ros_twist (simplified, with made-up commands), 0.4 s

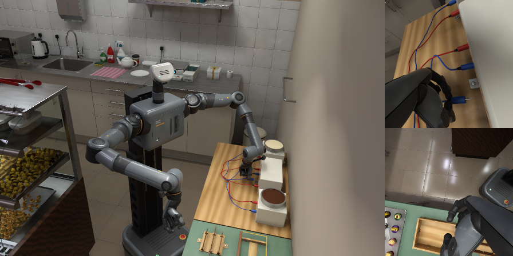R 604 -344 251, 81 -10 -58, -59 -20 -78, 13, tips 17 26 108, 26 67 109, 6 44 75, -13 40 67. L 452 380 34, 36 -20 -91, 78 -48 41, 0, tips 17 -36 107, 24 -53 109, 6 -44 67, -13 -42 59. Base. Camera 1265 -940 1254, -62 61 -49, 69 72 3

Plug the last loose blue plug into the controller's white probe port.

right_twist: {linear: {x: 0.000, y: 0.000, z: 0.000}, angular: {x: 0.00, y: 0.00, z: 0.00}}
right_gripper: {position: 0.013}
right_thumb: {thumb_x: 0.000, thumb_y: 0.000, thumb_z: 0.000}
right_index: {index_x: 0.000, index_y: 0.000, index_z: 0.000}
right_middle: {middle_x: 0.000, middle_y: 0.000, middle_z: 0.000}
right_ring: {ring_x: 0.000, ring_y: 0.000, ring_z: 0.000}
left_twist: {linear: {x: 0.027, y: 0.016, z: 0.002}, angular: {x: -0.02, y: 0.05, z: 0.00}}
left_gripper: {position: 0.000}
left_thumb: {thumb_x: 0.000, thumb_y: 0.000, thumb_z: 0.000}
left_index: {index_x: 0.000, index_y: 0.000, index_z: 0.000}
left_middle: {middle_x: 0.000, middle_y: 0.000, middle_z: 0.000}
left_ring: {ring_x: 0.000, ring_y: 0.000, ring_z: 0.000}
cmd_vel: {linear: {x: 0.000, y: 0.000}, angular: {z: 0.000}}
